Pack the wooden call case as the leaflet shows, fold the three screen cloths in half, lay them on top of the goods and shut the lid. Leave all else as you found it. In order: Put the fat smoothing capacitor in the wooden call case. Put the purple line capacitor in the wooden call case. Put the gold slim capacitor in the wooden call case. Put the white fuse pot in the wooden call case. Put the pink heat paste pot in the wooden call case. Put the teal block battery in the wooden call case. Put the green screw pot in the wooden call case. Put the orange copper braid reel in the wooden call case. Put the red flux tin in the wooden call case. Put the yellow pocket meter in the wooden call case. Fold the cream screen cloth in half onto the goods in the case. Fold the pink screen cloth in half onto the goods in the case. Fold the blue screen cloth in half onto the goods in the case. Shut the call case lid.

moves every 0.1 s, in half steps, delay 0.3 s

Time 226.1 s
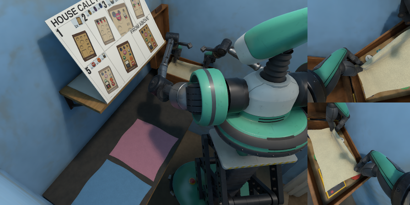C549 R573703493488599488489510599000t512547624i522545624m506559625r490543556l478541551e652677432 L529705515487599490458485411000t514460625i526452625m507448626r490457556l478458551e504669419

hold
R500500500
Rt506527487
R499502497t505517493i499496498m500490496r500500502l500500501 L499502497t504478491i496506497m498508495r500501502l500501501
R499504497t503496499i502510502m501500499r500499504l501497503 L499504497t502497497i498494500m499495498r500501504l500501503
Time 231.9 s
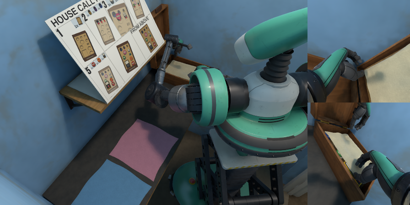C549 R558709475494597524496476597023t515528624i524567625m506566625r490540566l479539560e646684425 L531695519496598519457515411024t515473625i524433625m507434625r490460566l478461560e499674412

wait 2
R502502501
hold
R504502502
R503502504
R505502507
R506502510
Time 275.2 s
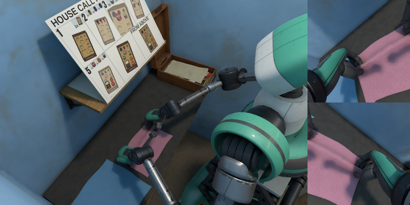C549 R491723398499600493414503551013t515532625i524561625m506560626r490540566l479539559e587672433 L467723355506600504586497449013t515467625i524440626m506439625r490460566l478461560e530678268

Rt500504499i500494500m500492499 Li500508498m500505500
Ri499493499m500497499 L500500500t500493499m500505500
R501502502502500499500t499507498i499495498m500496497 Lt500496498m500507499
Rt500515496i498494498m499493496r500500499l500500499 Li498502500m500507499
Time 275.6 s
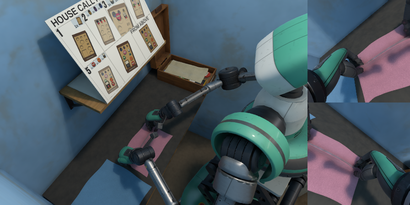C549 R492723397499600493414503551007t516534626i524556626m506556627r490540566l479539559e587671434 L468723355506600504586497449003t515464625i525447626m506444625r490460566l478461560e531678267

R500500500t500521494i498492497m499490496r500500497l501500497 Lt500491498i497503499m500504498
Rt501521493i497491497m499491496 Lt500483495i497507497m499505496r500500498l500500498
Rt501521492i497491496r500500497l501501497 Lt501477492i497510496m499508494r500500497l501500497
Rm499491495r500500497l501500497 Lt502476492m499509495
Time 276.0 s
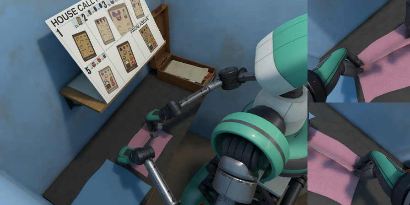C549 R492723397499600493414503551003t516534625i524551626m507554626r490540566l479539559e587671434 L468723355506600504586497449001t516464626i526450626m507447627r490460566l478461560e530678267

Ri498490496r500500497l500500498 Lr500500497l501499497
Rt501521492r500500497l500500498 Li496510496r500500497
Rr500500497l500500498 Lt502476491m498510495r500500497l500500498
Rl500501498 Lr500500497l500500498
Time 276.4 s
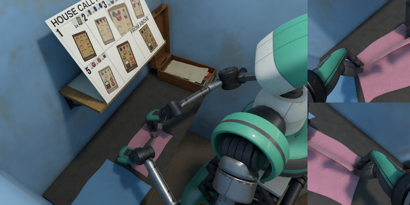C549 R492723397499600493414503551000t516537625i523552626m507552626r490540562l479540556e587671434 L468723355506600504586497449000t515463626i525450625m507448626r490460563l479461557e530678267

Rr500501498l500501498 Ll500500498
Lr500499497l500499498
Rr500501499l500501499 Ll500499498
R500496500r499501499 L499498498
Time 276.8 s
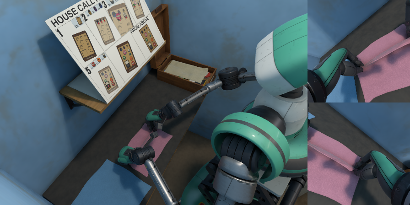C549 R492723397499600493414503551000t516536625i524551626m507552625r490540559l479540553e587671434 L468723355506600504586497449000t515462626i524450626m506448626r490460560l479460554e530678267

R500492500l500501499 L499494498r499499499l500499499
R501488502r500501499 L500490500
R501486502r500501499 L500486500r499499499
R498482501 L498482501r500499499
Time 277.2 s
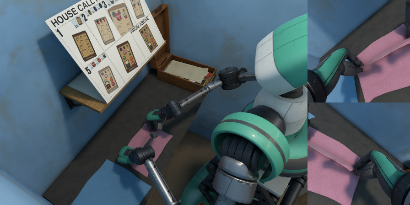C549 R492723397499600493414503551000t516536625i524551626m507552625r490541557l478541551e587671434 L468723355506600504586497449000t515462626i524450626m506448626r491459557l479459552e530678267

R498480501r500501499 L498480501r500498499
R498478501 L498478501
R499474503 L498474501
R499470503 L498470501
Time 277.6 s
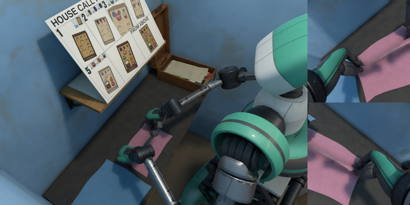C549 R492720397499600493414503551000t516536625i524551626m507551625r490542556l478542551e587670434 L468721355506600504586497449000t515462626i524450626m506448626r490458556l478458551e530678267

R499470503 L498468501
R498468501 L498468501
R498466501 L498468501
R498466501 L498466501
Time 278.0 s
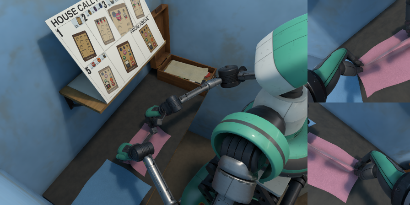C549 R492715397499600493414503551000t516536625i524551626m507551625r490543556l478542551e586669435 L467715355506600504586497449000t515462626i524450626m506448626r490457556l478458551e528677267

R496466501e492482507 L498466501
R496466501 L498466501
R499468503 L498468501
R499472503 L498472501e485486500
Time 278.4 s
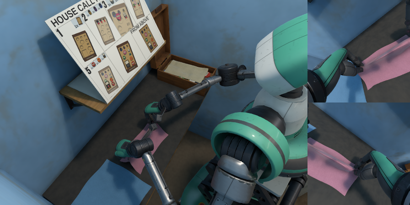C549 R491708398499600493414503551000t516536625i524551626m507551625r490543556l478542551e585667436 L467708355506600504586497449000t515462626i524450626m506448626r490457556l478458551e526676267

R500476500 L498474501
R500478500 L498478501
R498480501 L498482501
R499484503 L500486500
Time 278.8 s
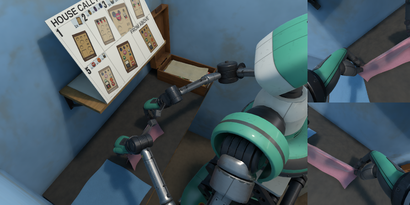C549 R491701398499600493414503551000t516536625i524551626m507551625r490543556l478542551e583664437 L467702356506600504586497449000t515462626i524450626m506448626r490457556l478458551e523674267

R499490503 L500490500
R501494502 L500494500
hold
hold
